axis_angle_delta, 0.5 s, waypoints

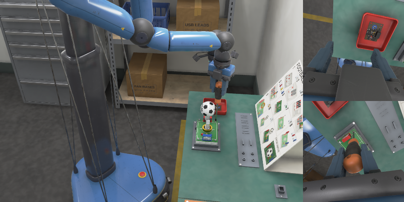R 477 252 206, 0 -1 -100, 98 18 0, 33. L 341 407 116, 0 0 -100, 59 -81 0, 84. Base. Camera 1123 -775 1045, -57 56 -60, 72 70 -3

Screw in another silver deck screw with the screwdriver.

right position: 0.0 -0.1 -0.4; rotation: 0.03 -0.01 -1.00 10.7; gripper: 0.0
left position: 0.1 0.0 0.0; rotation: -0.48 0.88 0.02 0.1
base: 0.0 0.0 0.0
